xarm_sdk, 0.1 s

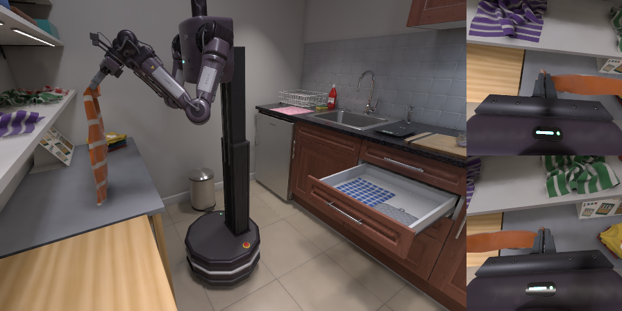R 552 -167 1281, 70 2 -71, 0 -100 -4, 2. L 551 117 1280, 70 -3 -71, 0 -100 4, 2. Base. Camera 513 1120 1356, -44 -81 -39, -88 48 -2
right.set_servo_cartesian([551.5, -167.1, 1281.1, -177.1, -44.8, -2.1])
right.set_gripper_position(17)
left.set_servo_cartesian([551.3, 117.4, 1280.0, 176.8, -44.6, 2.2])
left.set_gripper_position(17)
base.move(0.0, 0.0, 0.0)

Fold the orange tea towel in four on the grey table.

right.set_servo_cartesian([542.8, -167.9, 1284.3, -177.0, -45.1, -2.2])
right.set_gripper_position(0)
left.set_servo_cartesian([543.0, 117.0, 1283.7, 176.8, -45.1, 2.2])
left.set_gripper_position(4)
base.move(-47.5, 1.0, -0.4)
